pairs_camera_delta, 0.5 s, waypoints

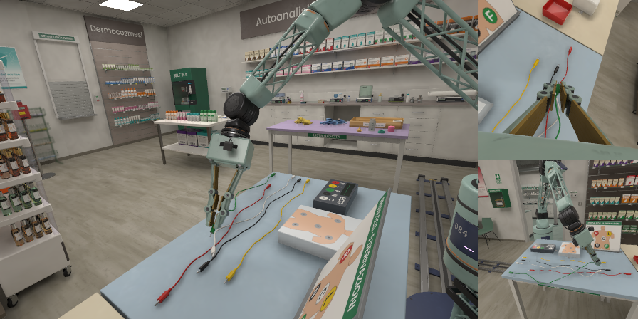R -69 171 669, -23 96 -18, -95 -18 26, 11. Camera 451, -6 -95 -30

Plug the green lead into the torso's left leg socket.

position x=+138 y=-35 z=-22 rotation rx=+29.9 ry=-13.6 rz=-10.1 grip=-11
